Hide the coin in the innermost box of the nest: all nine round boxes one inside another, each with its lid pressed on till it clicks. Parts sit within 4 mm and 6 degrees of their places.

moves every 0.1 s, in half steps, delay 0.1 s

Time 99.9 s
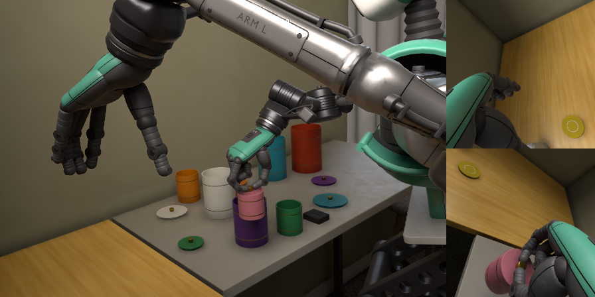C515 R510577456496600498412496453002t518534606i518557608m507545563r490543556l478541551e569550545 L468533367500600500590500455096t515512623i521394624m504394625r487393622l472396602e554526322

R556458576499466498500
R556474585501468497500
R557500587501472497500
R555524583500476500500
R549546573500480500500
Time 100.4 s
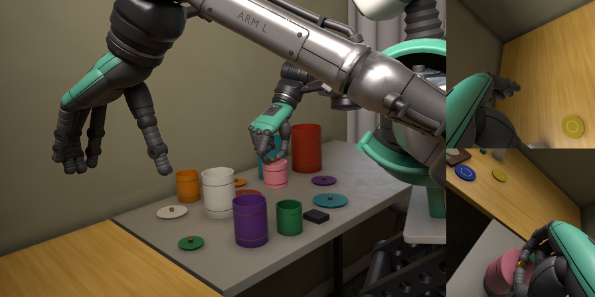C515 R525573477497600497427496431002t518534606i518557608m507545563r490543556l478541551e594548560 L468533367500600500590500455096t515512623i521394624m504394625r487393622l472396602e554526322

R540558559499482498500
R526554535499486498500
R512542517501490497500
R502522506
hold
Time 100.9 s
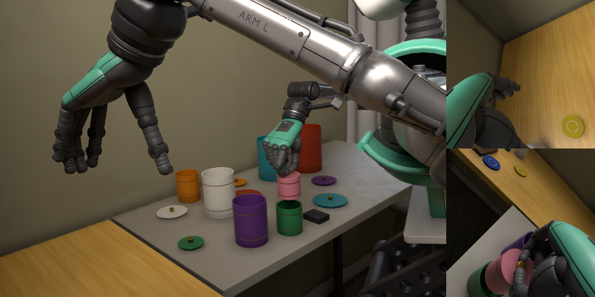C515 R531585486498600497436496424002t518534606i518557608m507545563r490543556l478541551e608550563 L468533367500600500590500455096t515512623i521394624m504394625r487393622l472396602e554526322

R500500500
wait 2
R498504501496500502500
R497512503493500505500
R497516503
R500518500
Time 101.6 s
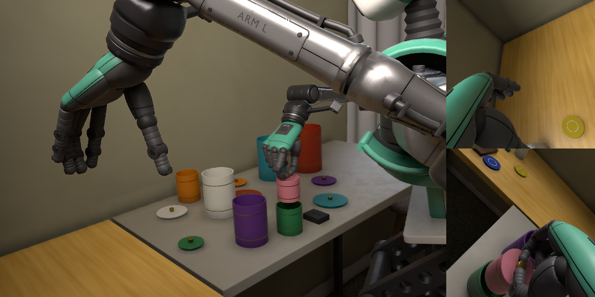C515 R531587487496600494436493424002t518534606i519557608m507545563r490543556l478541551e610551563 L468533367500600500590500455096t515512623i521394624m504394625r487393622l472396602e554526322

R500518500
R500522500
R500532500e504504500
R500542500
R498550501
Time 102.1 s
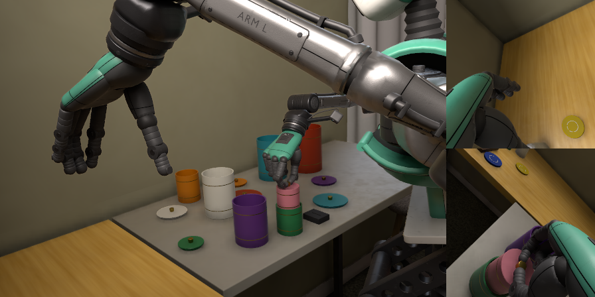C515 R531594486496600494436493424002t518534606i519557608m507545563r490543556l478541551e611553563 L468533367500600500590500455096t515512623i521394624m504394625r487393622l472396602e554526322

R498552501
R500540500
R500526500
R500512500
hold
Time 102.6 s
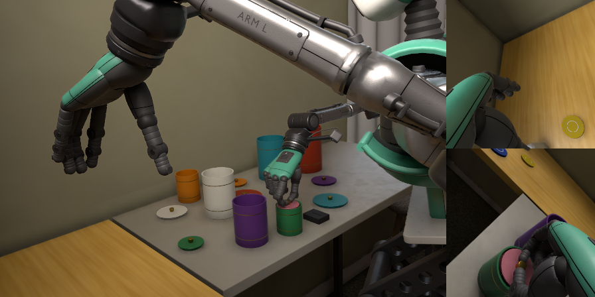C515 R531605487496600494436493424002t518534606i519557608m507545563r490543556l478541551e612556562 L468533367500600500590500455096t515512623i521394624m504394625r487393622l472396602e554526322

hold
Rt500506497i501493496
R500496500t501500500i500499500
R500490500t500499500i500501500
R500480500t500498500i500501500
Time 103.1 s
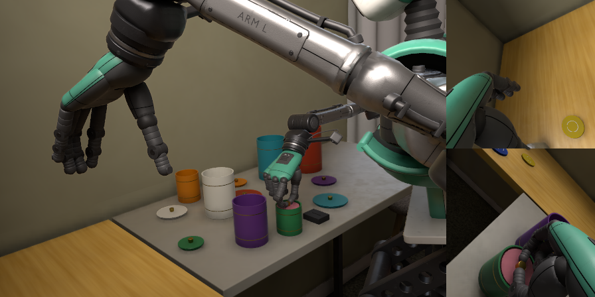C515 R530604487496600494436493424003t518533607i518558609m507545563r490543556l478541551e612556562 L468533367500600500590500455096t515512623i521394624m504394625r487393622l472396602e554526322

R500472500t500497500i500501499
R500472500i500502499
R502482499t500499500i500504500m500499505r500499502l501498502
Rt500501500i500503500m500498507r500498506l501498505
R500498500m500498507r500499504l500498505
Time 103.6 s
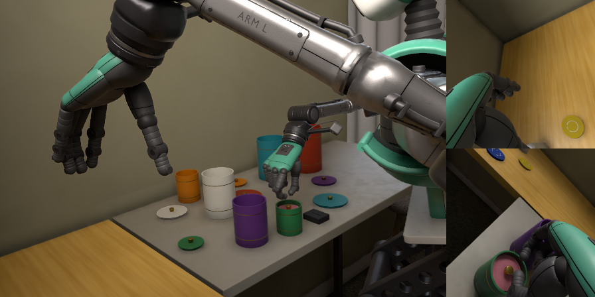C515 R531599486496600494436493424007t518531606i518562608m507544567r490541559l479540553e612554562 L468533367500600500590500455096t515512623i521394624m504394625r487393622l472396602e554526322

Rm499500506r500499502
R500498500t499498500i499503500r500500502l500500502
R496484502t499495501i499505500m500501503
R487466501r500500502l501500502
R463456500t500497500r500500502
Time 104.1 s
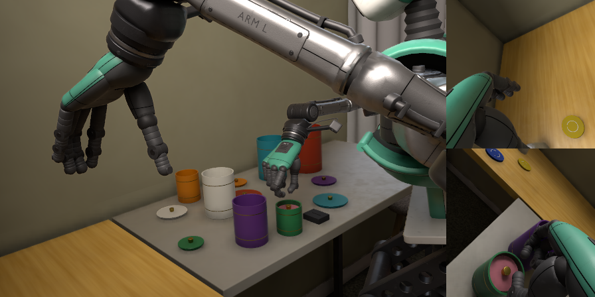C515 R529595487496600494436493424013t517527607i517567608m506544574r490541563l479539558e610553562 L468533367500600500590500455096t515512623i521394624m504394625r487393622l472396602e554526322

R434454502t500499499r500500502l500500502
R409464500502500499500r500500502e414498482
R395476495l500500501
R392492492r500499501
R393506489502500499500r500499501
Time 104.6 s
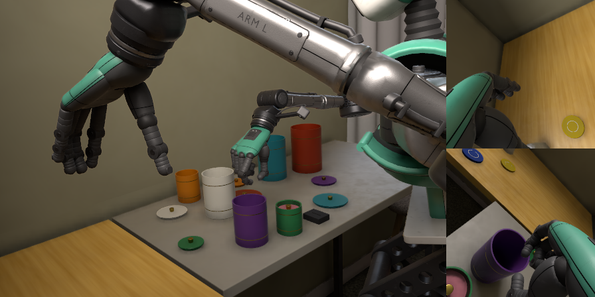C515 R506588486497600495436494424014t517527606i517567608m507544574r490541565l478539560e589554557 L468533367500600500590500455096t515512623i521394624m504394625r487393622l472396602e554526322

R397526483
R402542479
R411560475501502502500
R419570474
R426576475
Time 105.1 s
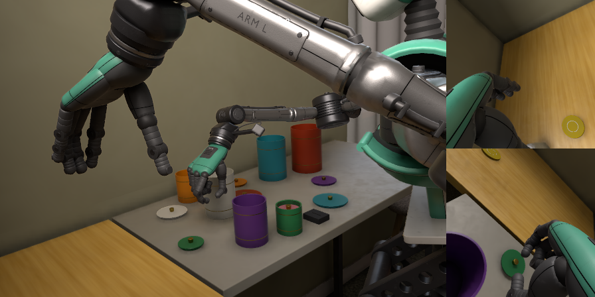C515 R481600480498600496436496424014t517527606i517567608m506544574r490540566l479539560e569558542 L468533367500600500590500455096t515512623i521394624m504394625r487393622l472396602e554526322

R433574476
R451560482503500501500e466508451
R469542489
R486522497
hold
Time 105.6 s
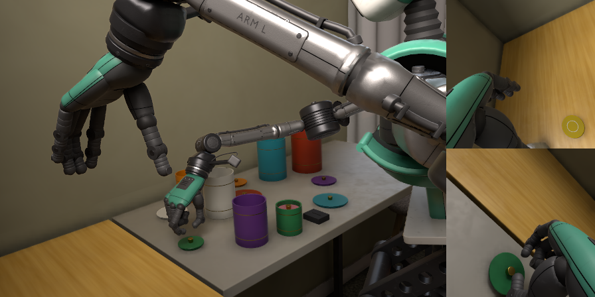C515 R469613476498600497436497423014t517527606i517567608m506544574r490540566l479539560e561561530 L468533367500600500590500455096t515512623i521394624m504394625r487393622l472396602e554527322

hold
hold
R501518502t500503500i500497499
R501534502499502503500t501505500i501494499
R503536501i501495500
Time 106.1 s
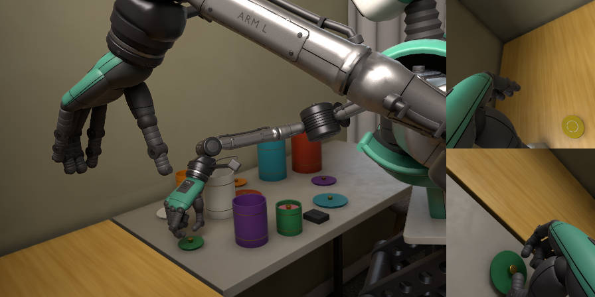C515 R470617476497600497435496424010t517529606i518564608m507544574r490540566l479539560e562562530 L468533367500600500590500455096t515512623i521394624m504394625r487393622l472396602e554527322

R501526502t500503500i500495500
R500516500i501495500
R500508500t500502500i501495500
R500508500t500502500i501495500
Rt500501501i499500500
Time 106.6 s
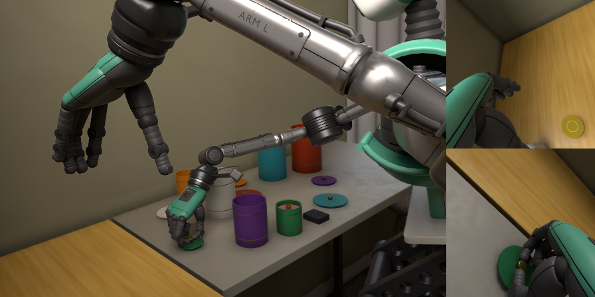C515 R469620476496600497435495424003t518532606i519558608m507544574r490540566l479539560e562564529 L468533367500600500590500455096t515512623i521394624m504394625r487393622l472396602e554526322

Rt500501500i500498499m500500499r500500499l500500499
Rt501504498i501495497m500500497r500500497l501500497
R500504500t501506497i502493496
R502498499i501493497m500500497r500500497l501501497
R505482502t500506498i501492497m500500497r500500497
R509462505m500500497r500500497l500500498
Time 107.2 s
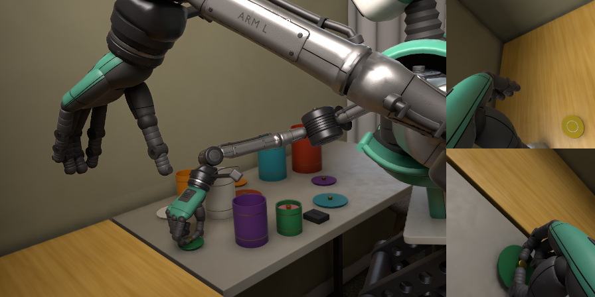C515 R470620476497600497435495424001t518534605i519558607m507544571r490540562l479539556e563564530 L468533367500600500590499455096t515512623i521394624m504394625r487393622l472396602e554527322

R521434513m500500497r500500497l500500498
R534416518
R545406524m500500497r500501497l500501498e525464554
R552406526e530460555
R564412527501498497500m500500497l500501498
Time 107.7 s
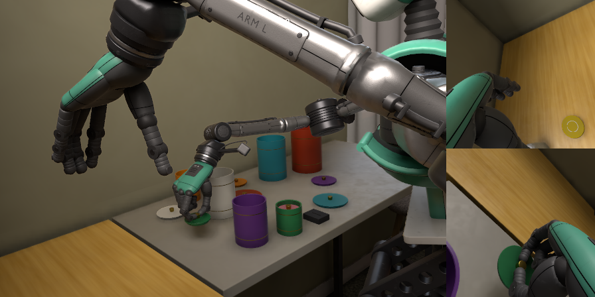C515 R477600481496600497435495424001t518534606i519557608m507544566r491540558l479540553e569556542 L468533367500600500589500455096t515512623i521394624m504394625r487393622l472396602e554526322

R576424524r499501499
R589444521
R603464517m500501499r499501499l500501499
R611484511
R613496506
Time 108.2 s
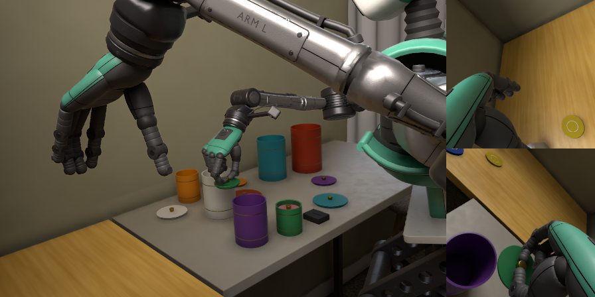C515 R500585486496600497435496424002t518534606i519557608m507545563r490542556l478542551e586553556 L468533367500600500590499455096t515512623i521394624m504394625r487393622l472396602e554526322

R613506500r500502499
R608514497e585490531
R592532497
R571548498
R542550497
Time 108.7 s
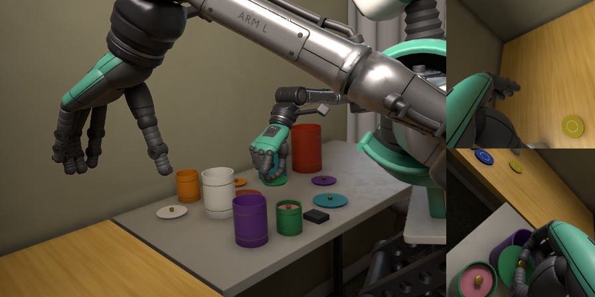C515 R527589486496600497435496424002t518534606i519557608m507545563r490543555l478542551e607552563 L468533367500600500590500455096t515512623i521394624m504394625r487393622l472396602e554526322

R519542498
R504524500
R501510502499500498500
hold
hold
